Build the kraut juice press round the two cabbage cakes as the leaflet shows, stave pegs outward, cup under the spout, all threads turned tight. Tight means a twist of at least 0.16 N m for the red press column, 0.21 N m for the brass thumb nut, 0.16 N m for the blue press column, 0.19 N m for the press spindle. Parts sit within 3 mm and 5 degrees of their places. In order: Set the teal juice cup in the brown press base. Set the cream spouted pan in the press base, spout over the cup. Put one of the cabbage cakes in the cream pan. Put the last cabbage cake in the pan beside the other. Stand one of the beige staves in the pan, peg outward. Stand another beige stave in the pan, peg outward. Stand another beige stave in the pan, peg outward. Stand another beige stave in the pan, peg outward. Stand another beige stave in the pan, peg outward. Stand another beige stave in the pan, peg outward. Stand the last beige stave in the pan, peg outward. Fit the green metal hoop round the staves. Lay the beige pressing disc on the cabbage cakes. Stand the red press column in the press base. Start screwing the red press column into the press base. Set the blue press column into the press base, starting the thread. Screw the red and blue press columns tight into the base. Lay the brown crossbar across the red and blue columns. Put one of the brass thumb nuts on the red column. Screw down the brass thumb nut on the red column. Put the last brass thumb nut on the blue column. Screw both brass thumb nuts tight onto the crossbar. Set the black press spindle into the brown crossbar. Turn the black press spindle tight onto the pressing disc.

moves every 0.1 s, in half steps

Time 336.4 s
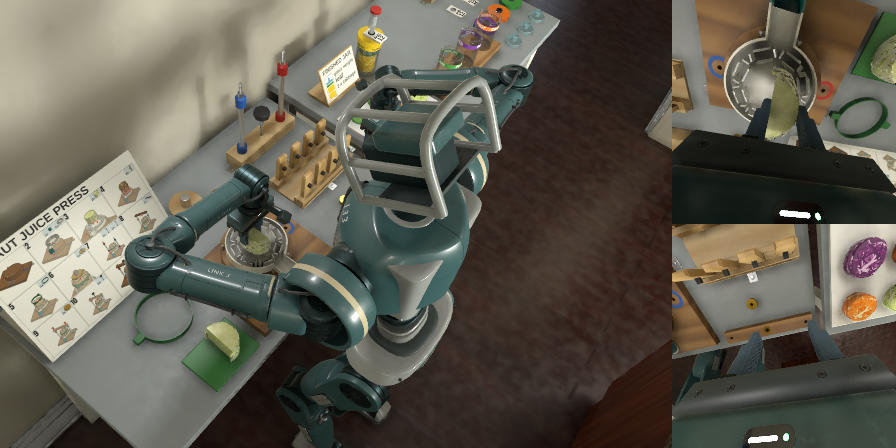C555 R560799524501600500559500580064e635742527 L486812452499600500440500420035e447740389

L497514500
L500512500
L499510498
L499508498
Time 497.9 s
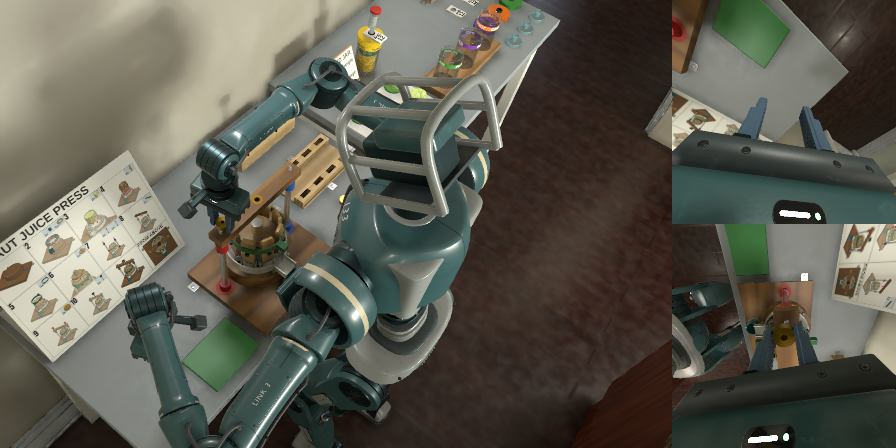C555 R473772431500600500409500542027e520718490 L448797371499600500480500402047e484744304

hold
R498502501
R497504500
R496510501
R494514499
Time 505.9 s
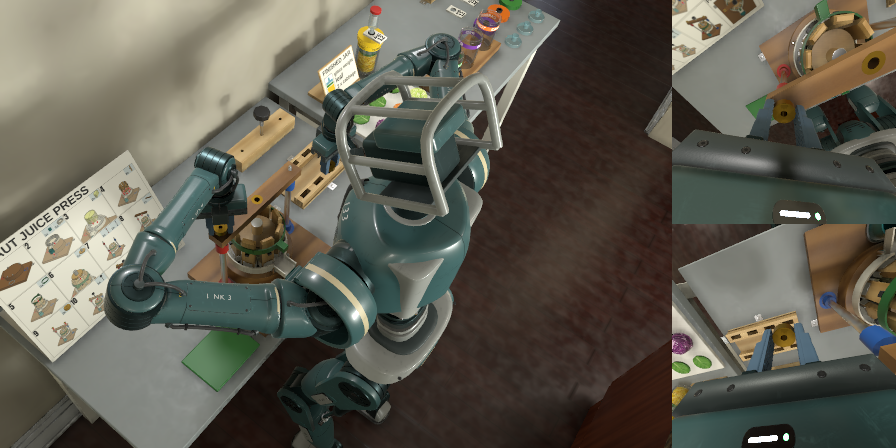C555 R530792495499600501439500420029e590734541 L471778433501600500599499511029e449718361

R455400469499440498500e440448492 L500502500500616503500
R451410464499434498500 L498502501500616503500
R445436459500424500500 L497502500500618503500
R441462457500418500500 L500502500500616503500e497510500
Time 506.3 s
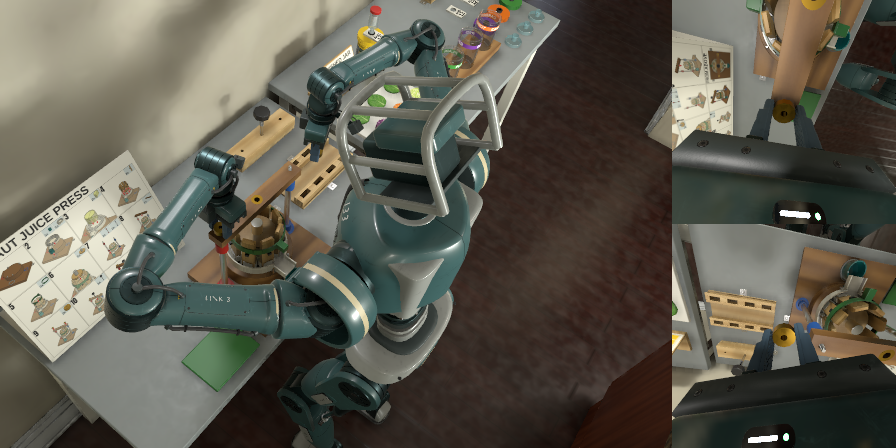C555 R521775489500600500477500403029e575725539 L471778433501600500581499441029e448721361

R439484458500416500500 L500502500500618503500
R444496461500424500500 L498502501500618503500
R460504472500444500500 L498502501501618502500e499508498
R475504483500466500500 L500502500500610500500
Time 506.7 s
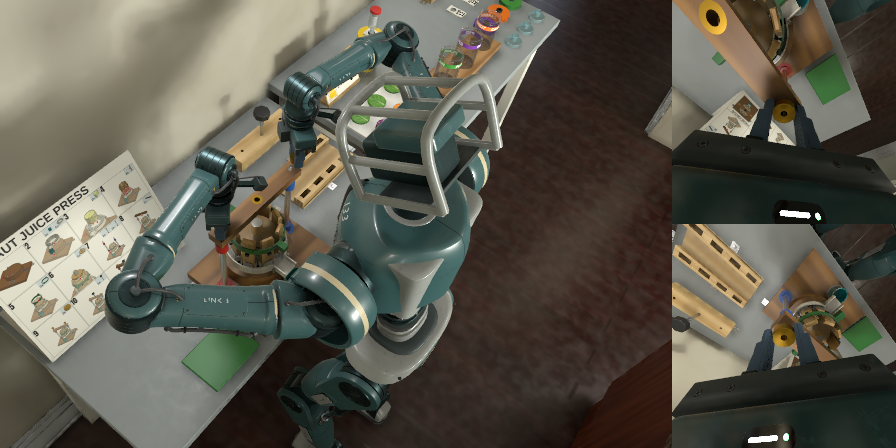C555 R509772480500600500536500407029e561725534 L471778433500600500498500400029e447723361

R490504493500484500500 L500502500500570500500
L500500500500526500500
hold
hold
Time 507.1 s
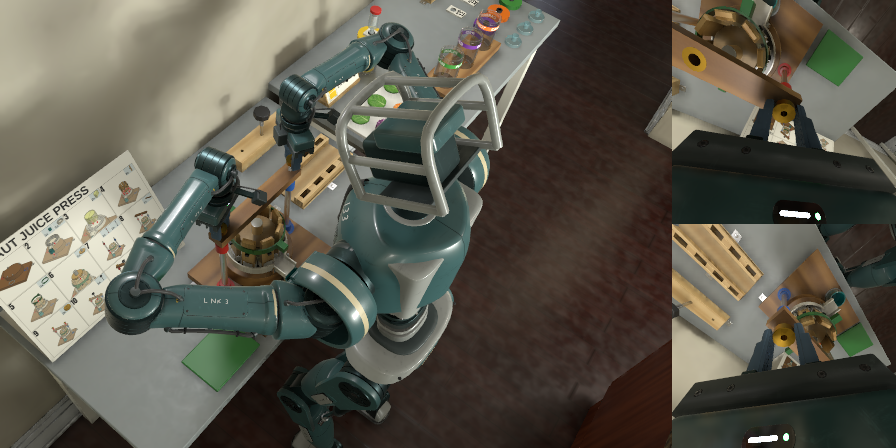C555 R507773479500600500543500410029e559725534 L471778433500600500467500406029e447724361

R498500501 L500500500501546502500
R498502501498500501500 L500502500501594502500
R496508501500500503500 L498502501498614501500
R496512501500500503500 L498502501498618501500e498506501
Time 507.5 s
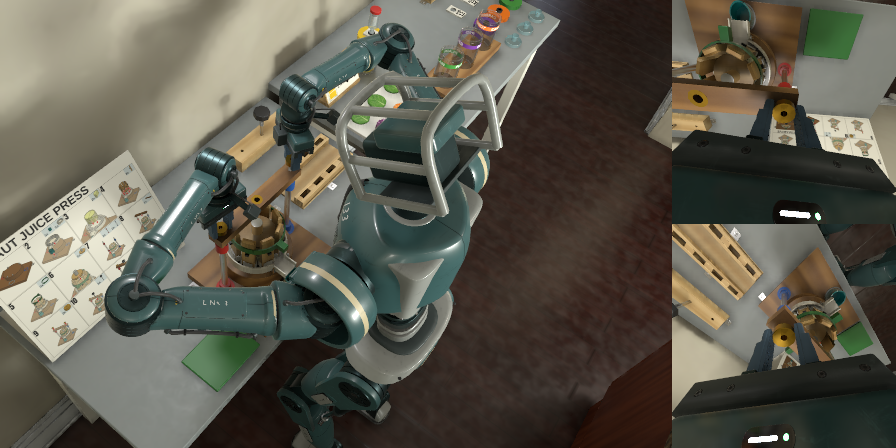C555 R507773479499600500543500410029e559726534 L471778433500600500423500436029e447726362

R497516500e500502500 L499502498500618503500
R497520500 L500502500500610503511
R497516500 L498502501498568501500
R500512500
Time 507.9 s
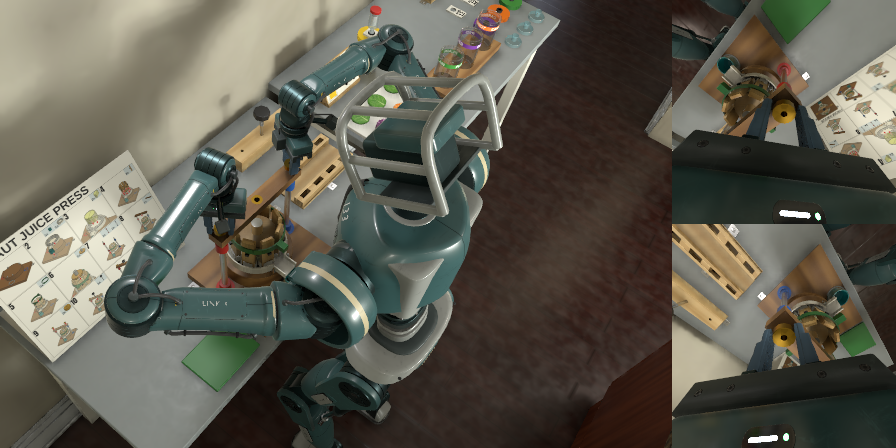C555 R506777479498600499543500410029e559727534 L471778433501600500400501503039e446727362

L500498500
hold
hold
hold
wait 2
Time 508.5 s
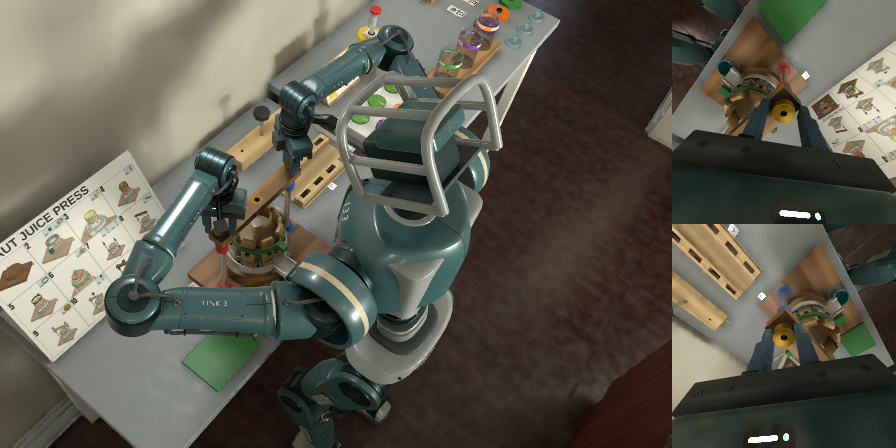C555 R506777479498600499543500410029e559727534 L471778433500600500400500504040e446727362

R500502500500548500500
R500502500500596500500
R500502500501616502500e502484499
R500502500500616503500
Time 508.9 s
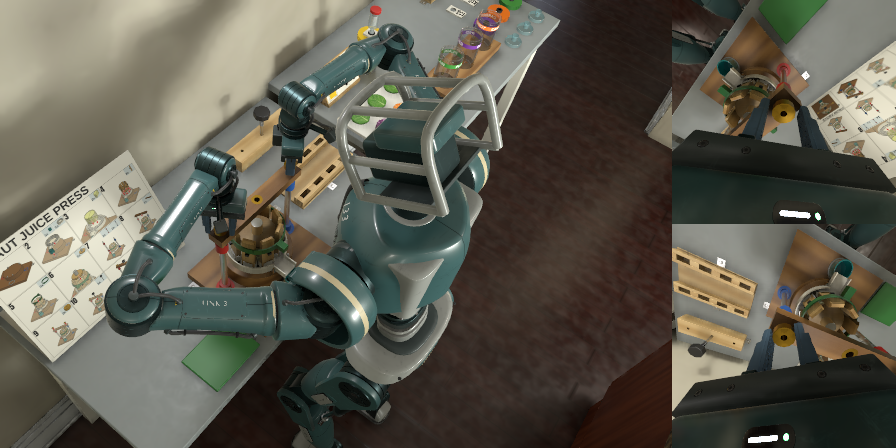C555 R506777479499600500490500400029e559726534 L471778433500600500400500504040e446727362

R500502500500618503500
R500502500500618500500e499482496 L500502500500492500500
R500502500500618500500 L500500500500452500500
R500502500498618501500 L500500500502408499500
